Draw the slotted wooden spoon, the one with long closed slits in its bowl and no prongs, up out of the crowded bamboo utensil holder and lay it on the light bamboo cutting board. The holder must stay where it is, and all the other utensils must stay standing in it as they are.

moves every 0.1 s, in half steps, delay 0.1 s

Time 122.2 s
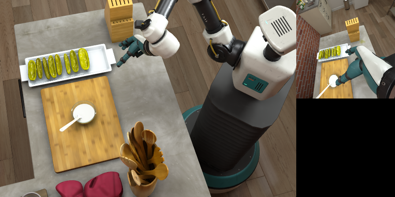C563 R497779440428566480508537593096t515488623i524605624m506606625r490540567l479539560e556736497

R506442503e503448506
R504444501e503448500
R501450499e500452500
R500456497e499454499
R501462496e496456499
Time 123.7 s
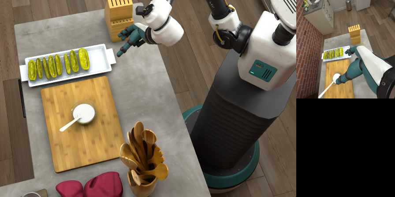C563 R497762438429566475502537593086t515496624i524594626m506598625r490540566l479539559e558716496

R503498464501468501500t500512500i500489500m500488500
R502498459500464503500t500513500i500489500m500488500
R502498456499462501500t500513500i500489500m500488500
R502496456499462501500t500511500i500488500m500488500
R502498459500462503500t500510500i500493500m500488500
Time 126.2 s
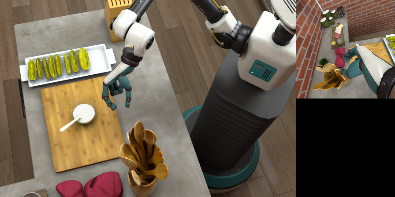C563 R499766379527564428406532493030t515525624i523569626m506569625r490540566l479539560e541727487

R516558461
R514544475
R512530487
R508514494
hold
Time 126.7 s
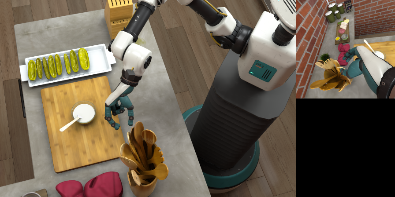C563 R501779371531564429406532488030t515525624i523569626m506569625r490540566l479539560e539728481

hold
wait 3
R507494501
R507492501
hold
hold
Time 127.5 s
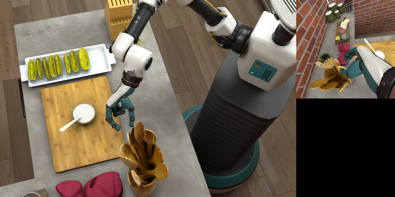C563 R502779371531564429406532488030t515525624i523569626m506569625r490540566l479539560e540728481

hold
R499498510500504500500
R496502513501506501500
R503516503
R513530485
R519538476
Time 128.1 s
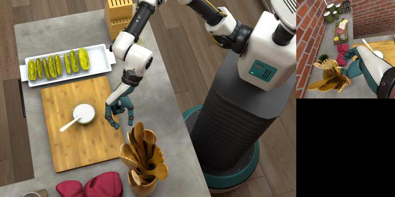C563 R501781371528564429406532491030t515525624i523569626m506569625r490540566l479539560e539728480

R517536475i500499500
R515530481t500506499i500496499m500497499r500500499l500500499
R514526488t500505500i500494500m500495500l501500500
R514522494l501500500
R511516497t500502500i500496500m500496500
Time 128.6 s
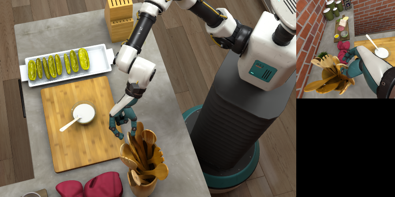C563 R505790366528564429406531491022t515529624i523565625m506566625r490540566l479539559e539727474

R508508497t500503500i500494500m500495500
Rt500503500i500494500
Rt500503500i500495500m500496500
Rt500503500i500494499m500495500
Rt500504500i500494500
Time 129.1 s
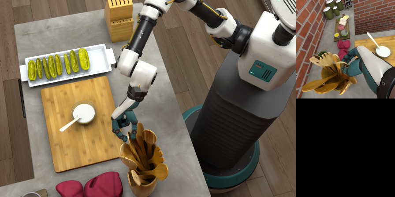C563 R506792366528564429406532491012t515532624i523558626m506560625r490540566l479539560e539727473

Ri500495500m500495500
Rt500504500i500496500m500495500
Rt500504500m500495500
Rt500507498i499496498m500498498l500500499
R500490503499502501500t501515495i498493497m500495496r500500497l500500498
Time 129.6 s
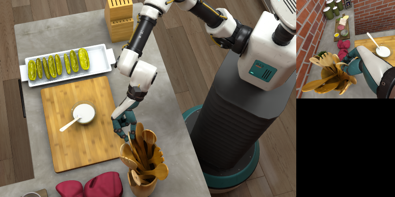C563 R506792366528564429406531491003t515535625i524552626m506554626r490540566l479539560e539727473

R496476507t502521491i497490495m499492494l500500497
R492460512r500500497
R488450516t503520492i497489496m499490496r500500497l501501497
R484444518r500500497
R483442519r500500497l501501498
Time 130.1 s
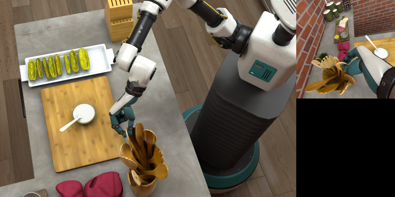C563 R503786368527564428405531491000t515538624i523551625m506554624r490540562l479539556e540727477

R480434522r500500497l500500498
R477424525
R473412530r500501498l500500498
R472404531
R470402533
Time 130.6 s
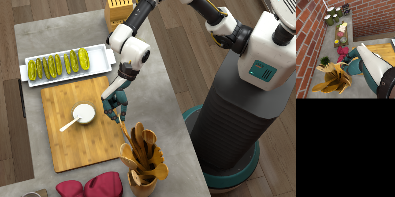C563 R496766374527564428405531492000t515537624i523551626m506554625r490540558l479540553e542726484

R469402531r499501499l500501499
R470402533
R473402535497502500500
R481404542494504503500r500501499l500501499
R494408551493506507500
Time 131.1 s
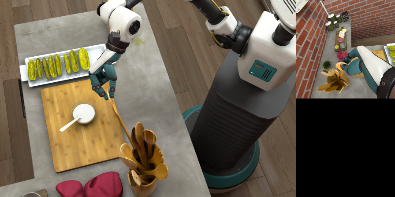C563 R488742383527563427405531492000t515537624i523551626m506554625r490541557l478541551e545723484

R504420552491506510500
R508432548491506510500
R507448536493504507500
R505462524496504504500
R504476514497502503500
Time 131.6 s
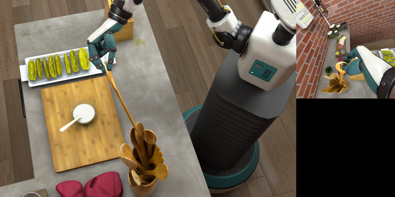C563 R487726394519560422403524494000t515537624i523551626m506554625r490542556l478542551e548722491

R503488506
hold
R503496500
hold
hold
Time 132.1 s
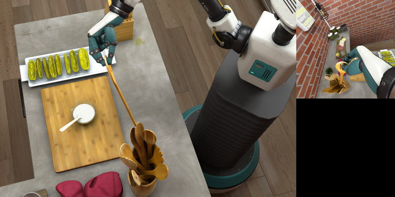C563 R487723396518559422403522495000t515537624i523551626m506554625r490542556l478542551e549722492

R496498513
R486498530
R471500552
R464504564501500501500
R464520564509498505500
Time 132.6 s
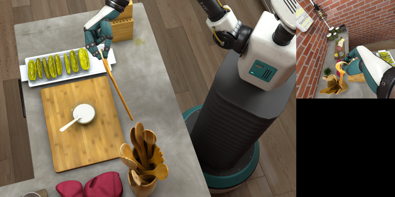C563 R482723405518560422403522495000t515537624i523551626m506554625r490542556l478542551e546726497

R473540551519496512500
R488556525526494516500
R504566501533494517500
R511568488535494518500
R512570487535492518500
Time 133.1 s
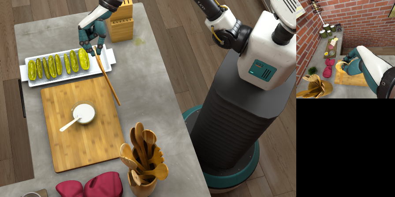C563 R478739412512578438401511494000t515537624i523551626m506554625r490542556l478542551e544729500

R509572490533492517500
R508572491533492517500
R509570490532492518500
R511570488534492520500
R512570487535492518500
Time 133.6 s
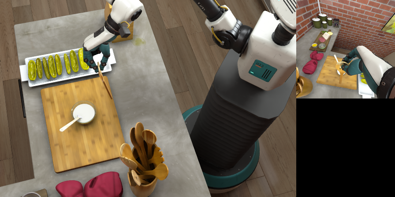C563 R480759410502593464401498488000t515537624i523551626m506554625r490542556l478542551e544729498

R512572487535492518500
R511574488533492517500
R511574488532494518500
R509572490531494517500
R511570491529494516500
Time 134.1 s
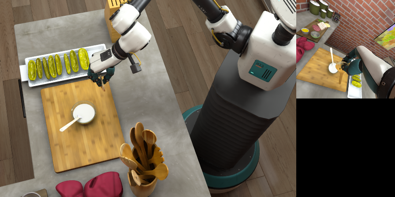C563 R481779408489599493403488479000t515537624i523551626m506554625r490542556l478542551e544725489

R508566494520496510500
R505566494509496505500
R506560484499496501500
R507554471493494496500
R508548459490490493500
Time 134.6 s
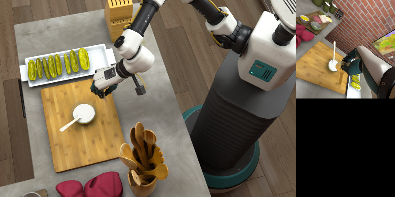C563 R482796404485599499404485474000t515537624i523551626m506553625r490542556l478542551e541726481

R509550451487488491500
R507552450484488488500
R505556453484488485500
R504560457485486481500
R502562462486486477500
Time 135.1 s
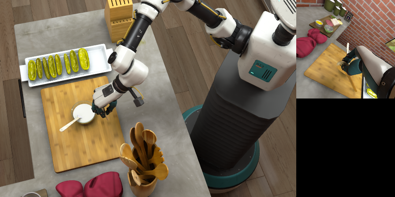C563 R483809393495599488406492466000t515537624i523552626m506553625r490542556l478542551e537730475

R501564466487488475500
R500566470487490472500
R500568473491492471500
R497570476496492469500
R496566478507494474500
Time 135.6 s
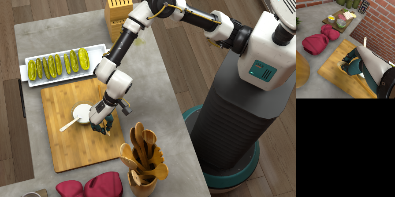C563 R484829383523595481411513457000t515537624i523552626m506552624r490542556l478542551e528744467

R496560480519496479500i497487494m499494496r500501499
R499550483523496483500
R502542489521496486500
R501530493515498489500
R501520496511500494500m500494498
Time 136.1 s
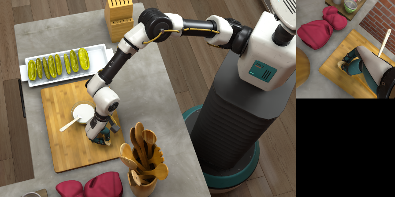C563 R483841380537593497415533458000t516538624i523553626m505552624r490543556l478542551e527750452

R503510497506500497500
hold
hold
hold
R501496501500500500500t501511496i499492497m500497498
Rt500501500i500499500m500499500
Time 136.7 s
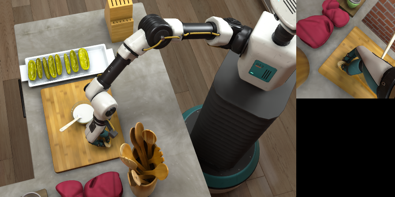C563 R483844380539592501416536460000t516538624i523553626m506552624r490543556l478542551e527753447

R500496500t500498500i500502500m500502500
Rt500496500i500505500m500504500
R497494497t500491500i499511499m500510500r500499502l500499501
R496494496t500482500i499517499m500518501r500498504l500498504
R491494495t499488500i500515499r500498507l501498506
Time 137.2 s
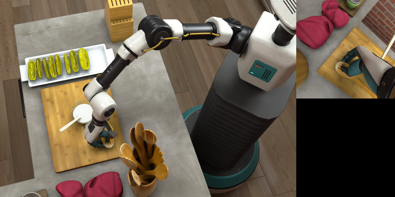C563 R482843379539592501416536460021t516528624i523564626m506563625r490542557l478541552e527754446

R490494493i500509500l500500504
R485494492l500500502
R484494491r500500502l500500502
R481494491i500499500r500500502
R480490490t500499501i500501500m501502500r500500502
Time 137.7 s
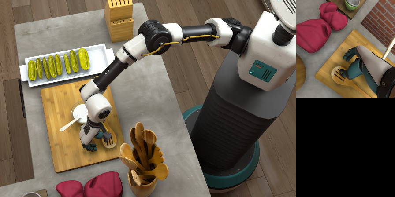C563 R478843377540592501416537460037t515521624i523573626m506572626r490541563l478540557e527757444

R487478494r500500502l501500502
R497464497t500496500i500504500m500504500
R504446501
R504432501t500496500i500504500m500504500l500499501
R504422501t500496500i500504500m500504500
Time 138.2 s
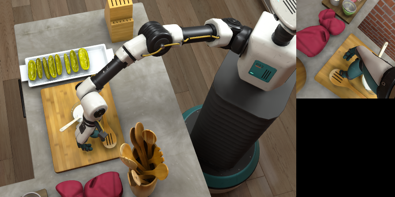C563 R475835376539592501416536460044t515517624i523576626m506576626r490541566l479540559e527757443

R504420501t500495500i500505500m500505500
R503426500t500495500
R504438501t500496500i500504500m500504500
R504452501
R503464503
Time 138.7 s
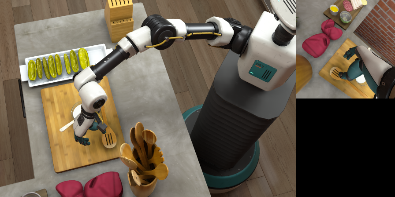C563 R475818376539592501416536460056t515511625i523582626m506583626r490541566l478539560e530750444

R503480503
hold
hold
hold
hold
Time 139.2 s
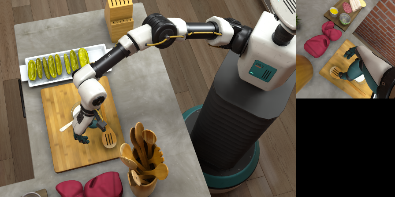C563 R475815376539592501416537460058t514511625i523583626m506584626r490541566l478539560e530749445

hold
hold
hold
hold
hold
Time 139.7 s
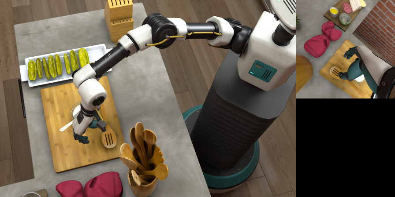C563 R475815376539592501416536460058t514511625i523583626m506584626r490541566l478539560e530749445

done
